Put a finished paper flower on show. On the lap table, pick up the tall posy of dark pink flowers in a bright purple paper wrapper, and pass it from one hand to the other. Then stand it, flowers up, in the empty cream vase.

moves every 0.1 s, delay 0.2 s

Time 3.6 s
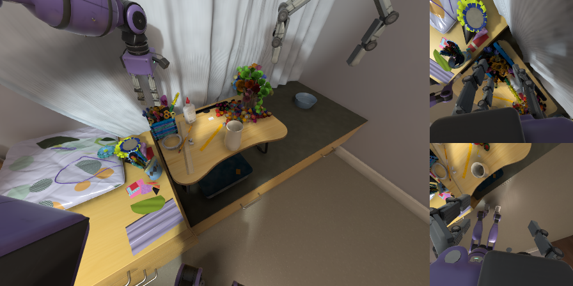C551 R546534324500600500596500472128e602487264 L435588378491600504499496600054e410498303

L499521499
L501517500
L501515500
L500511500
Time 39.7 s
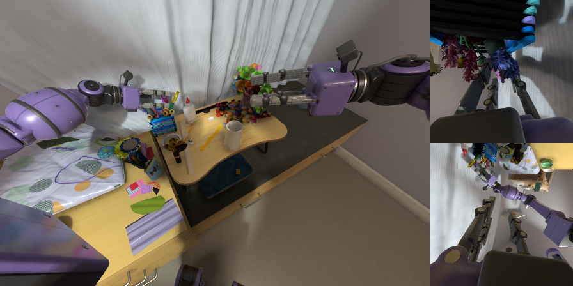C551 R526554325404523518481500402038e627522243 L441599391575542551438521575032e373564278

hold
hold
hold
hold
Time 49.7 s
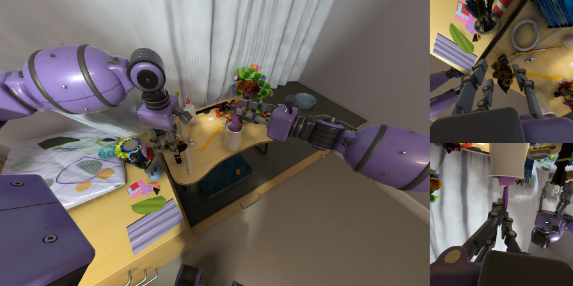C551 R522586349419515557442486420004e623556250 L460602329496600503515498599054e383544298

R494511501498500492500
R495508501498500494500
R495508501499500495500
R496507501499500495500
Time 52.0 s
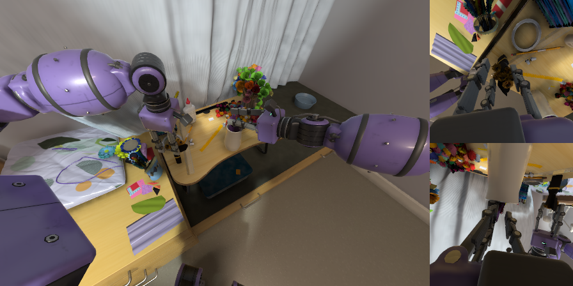C551 R517596350423532556440494420020e620546260 L460604329496600503515498599043e383545298

R513489491 L500476500
R518484488 L500474500
R521479484 L500474500
R525473482 L500484500500500500500
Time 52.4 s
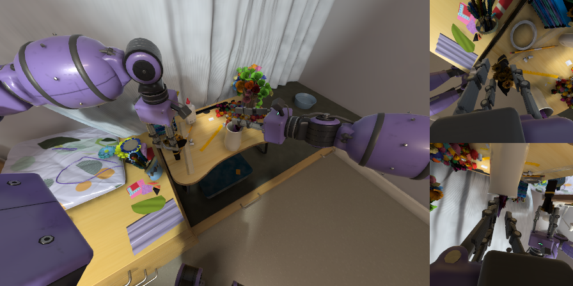C551 R522592347423532556439494421020e623542255 L460596329496600503515497599043e383542298

R526469481 L500494500
R526468482
R524468483
R521472485
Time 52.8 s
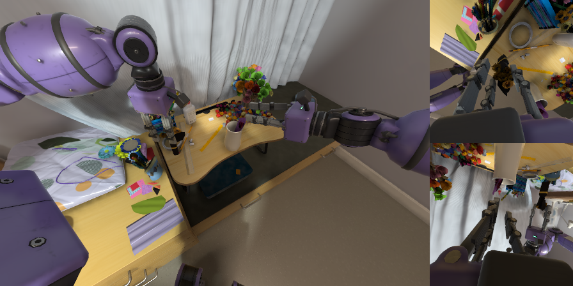C551 R532581339424532556439494421020e628531243 L460589329496600503516497599043e383539299

R517478488
R509488494
R503496498
hold
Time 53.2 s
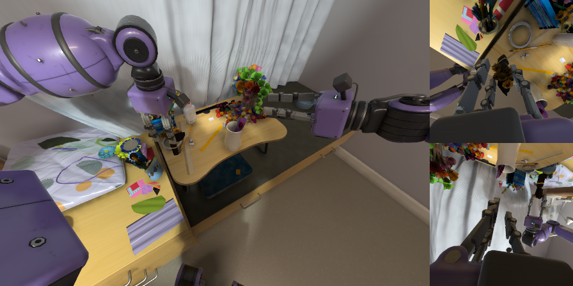C551 R541569332424532556439494421020e631521231 L460589329496600503516497599043e383539299

hold
L500485500
L500470501e501486502
L498458504e501473501
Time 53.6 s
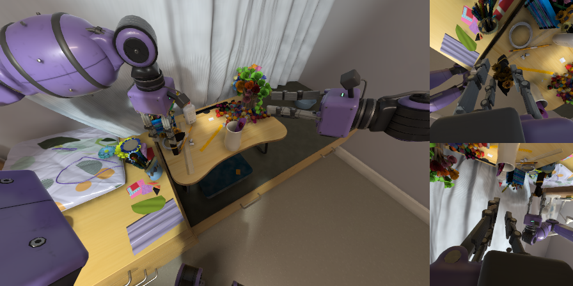C551 R542568332423532556440494421020e631520230 L460589329496600503516497599043e384539299

Re500499500 L495453509501499500500e502469499
L489456521503498500500e499472496
L482467532504497500500
L477481541506496500500
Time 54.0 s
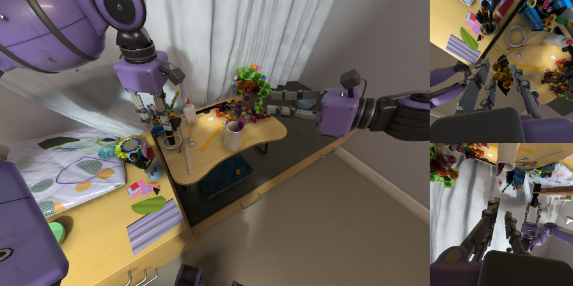C551 R542568332423532556440494420020e631520230 L459572331496600504515496599043e384529299

L475493546507496500500
L474498548508495500500
L474499548508495500500
L473500548508495500500
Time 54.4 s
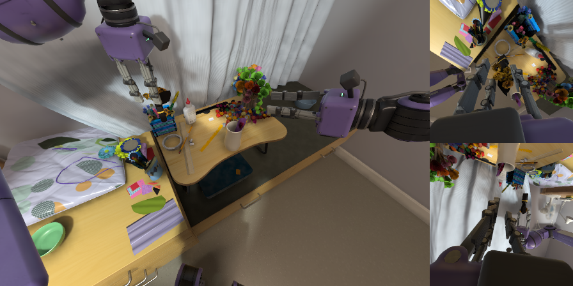C551 R542568332423532556440494421020e631520230 L450562347496599511510489599043e383525298

L474503547507496500500
L476515540504497498500
L480528532501498495500
L485534521498499494500
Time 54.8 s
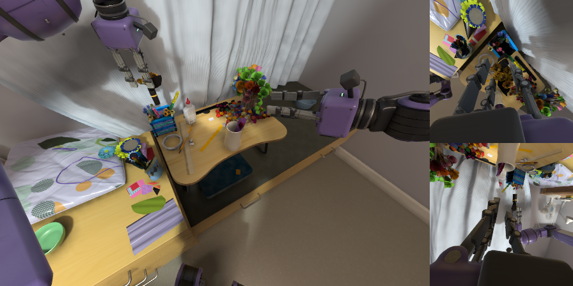C551 R542568332423532556440494421020e631520230 L438562368496598520503480598043e384526298

L491532511496499495500
L496520504497500497500
L499507501
hold
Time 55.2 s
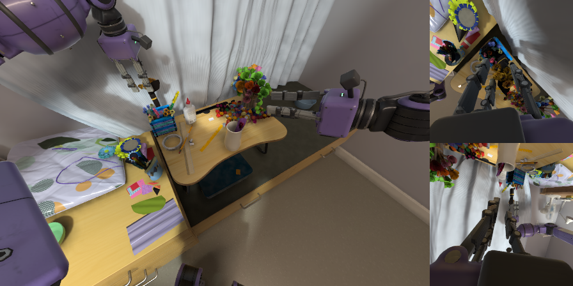C551 R542568332423532556440494421020e631520230 L432575378504598517499483599043e384531299

R500500500
L500502501
L496509502498500497500
L492516504496500494500e498502498
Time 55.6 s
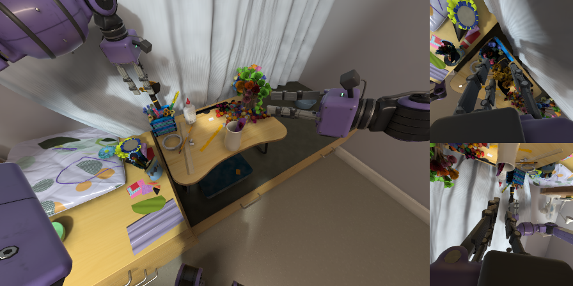C551 R542568332423532556440494420020e631520230 L431576378505599516499484599043e384532299

L492518504496500494500
L495516503498500496500
L496513503499500498500
L497511504
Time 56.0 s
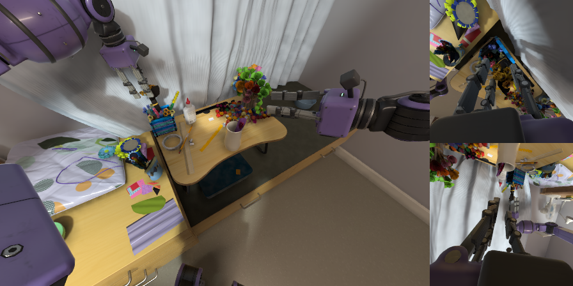C551 R542568332423532556440494421020e631520230 L429582380511599512498489599043e383533299

L497513503
L498513501
L497508499500500501500
L498502499499500502500
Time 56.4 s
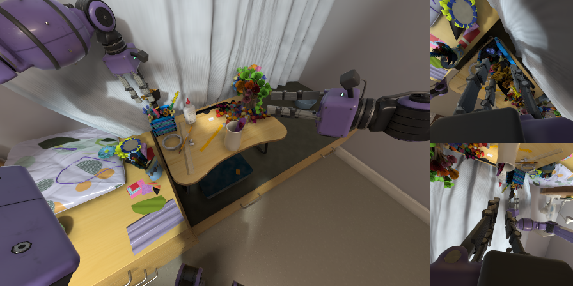C551 R542568332423532556440494421020e631520230 L428587381513599510498490599043e383535299

L503500501497500506500
L509500504496500509500
L512501505495500511500
L512501504496500510500
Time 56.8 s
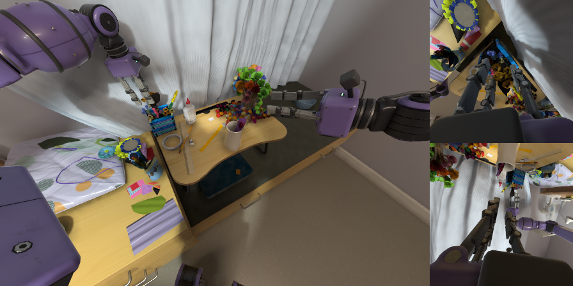C551 R542568332423532556440494421020e631520230 L427589381509599508499492600043e385536301

L508503503498500506500
L503505501
L501504500500500500500
hold
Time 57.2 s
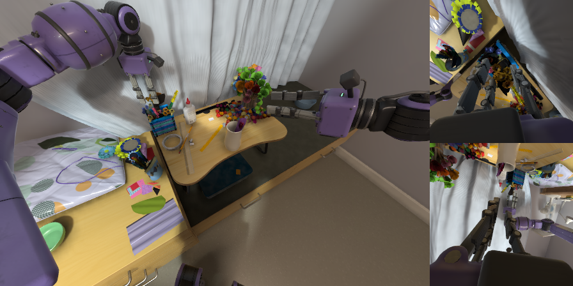C551 R542568332423532556440494421020e631520230 L432590383496600503499497600043e393539308

hold
hold
L500509500
L500518500500499500500
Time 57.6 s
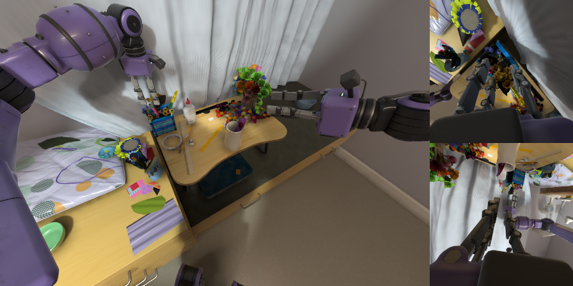C551 R542568332423532556440494421020e631520230 L432591383496600503499497600043e393540308

L499520500
L499516500500499500500
L499514500
L500511500
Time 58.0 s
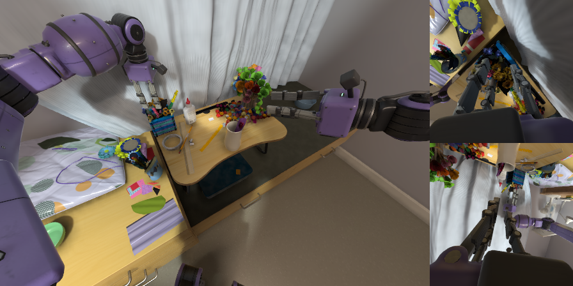C551 R542568332423532556440494421020e631520230 L432597383496600503499497600043e393542308

L500506501
hold
hold
L500501500500500500514
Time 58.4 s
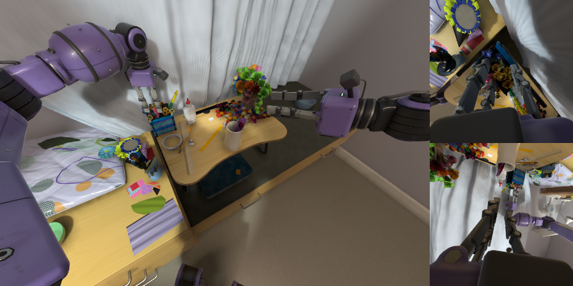C551 R542568332423532556440494421020e631520230 L432602383496600503498497600043e393544308

hold
hold
hold
hold
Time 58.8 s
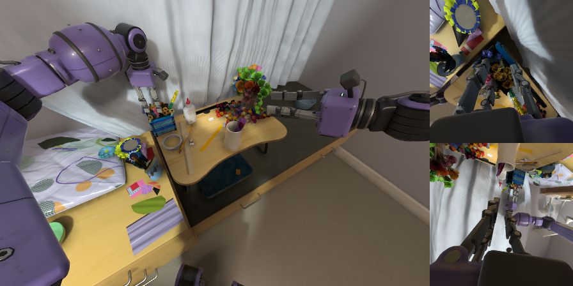C551 R542568332423532556440494420020e631520230 L432602383496600502498497600043e393544308

L500500500
hold
hold
L500495500
L500489500
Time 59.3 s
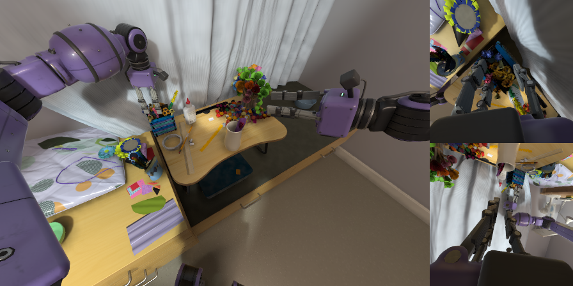C551 R542568332423532556440494421020e631520230 L432602383496600502498497600057e393544308

L500484500
L500481500
L500479500
L500479500
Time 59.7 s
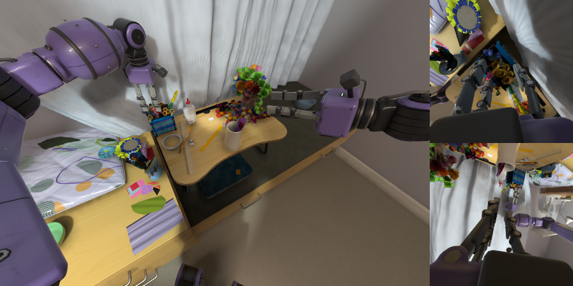C551 R542568332423532556440494420020e631520230 L432598383496600503498497600057e393543308

L500487500
L500496500
hold
hold
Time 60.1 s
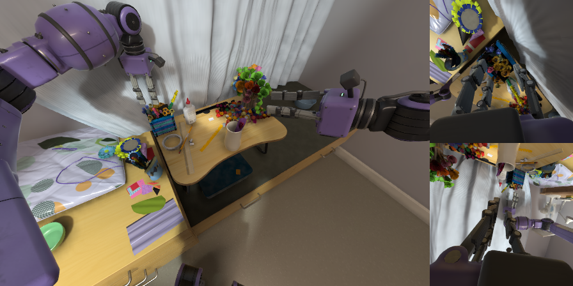C551 R542568332423532556440494420020e631520230 L432590383496600503498497600057e394540308

L504488493e497491498
L509477484
L515475473
L519480464
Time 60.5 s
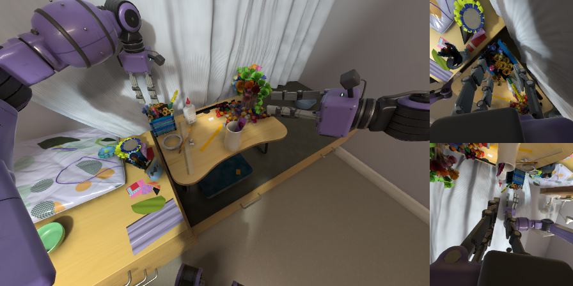C551 R542568332423532556440493420020e631520229 L433586381496600503498497600057e393538308

L518485465
L515489472
L509494484
hold
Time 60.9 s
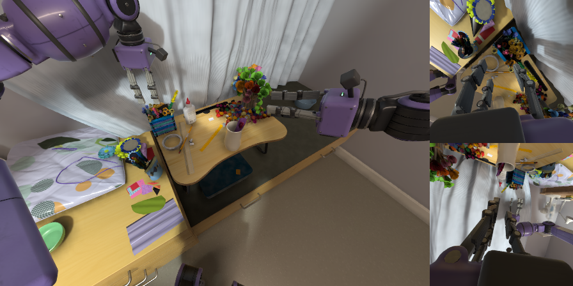C551 R542568332423532556440494420020e631520230 L440578367495600503498496600057e388533304

L500500500
hold
hold
hold
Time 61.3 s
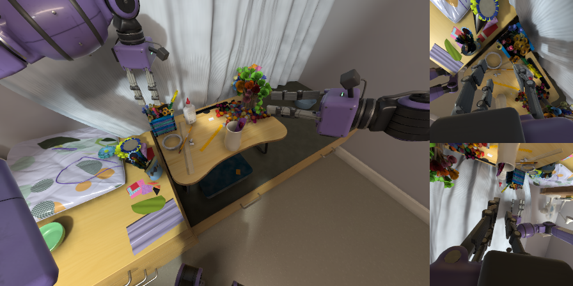C551 R542568332423532556440494420020e631520230 L442577364496600503498497600057e387533303

L500500500
hold
hold
hold
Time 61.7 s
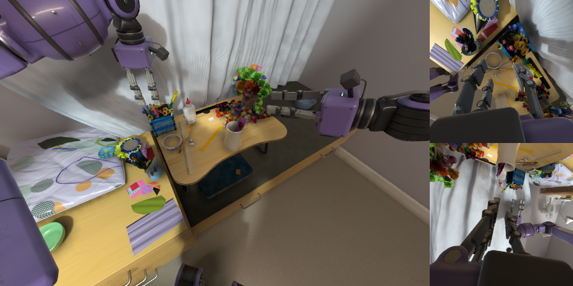C551 R542568332423532556440494421020e631520230 L442577364496600502498497600057e387533303

hold
hold
hold
hold
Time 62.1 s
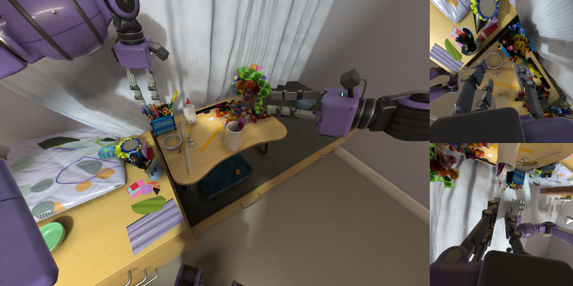C551 R542568332423532556440494421020e631520230 L442577364496600502498497600057e387533303

done
